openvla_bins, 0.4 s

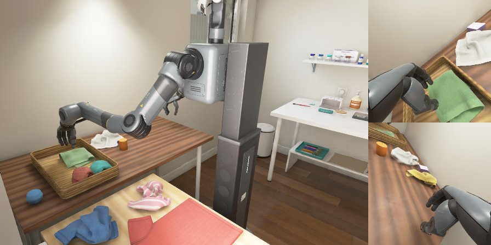R -90 -67 1614, -2 94 35, -99 -8 14, 39, tips 17 19 124, 26 75 125, 6 75 125, -15 75 121. L -573 108 1160, -2 93 36, 72 27 -64, 38, tips 17 -20 123, 26 -74 125, 6 -74 124, -15 -75 121. Base. Camera 1378, 2 -93 -36

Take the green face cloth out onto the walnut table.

128 128 128 128 128 128 104 128 128 128 128 128 128 128 128 128 128 128 128 138 123 99 128 128 129 104 128 129 128 128 128 128 128 127 128 128 128 128 128 128 128
